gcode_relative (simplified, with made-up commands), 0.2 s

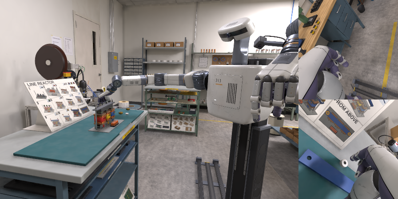R 509 -749 917, -9 -9 -99, 73 -68 -1, 71, tips 15 -12 123, 15 104 124, 6 44 75, -10 40 66, -22 39 60. L 470 370 1124, 0 0 -100, -100 0 0, 45, tips 15 -6 124, 15 -88 126, 7 -44 74, -10 -40 66, -21 -39 60. Base. Camera 905 588 1223, -50 -85 -18, -87 50 2

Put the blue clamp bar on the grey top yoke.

T1 G91 G1 X-2.3 Y-4.7 Z-3.0 A-0.6 B0.4 C0.0 S49.4
T1 M100 (thumb) -0.1 16.3 -1.1
T1 M100 (index) 0.1 -13.7 1.7
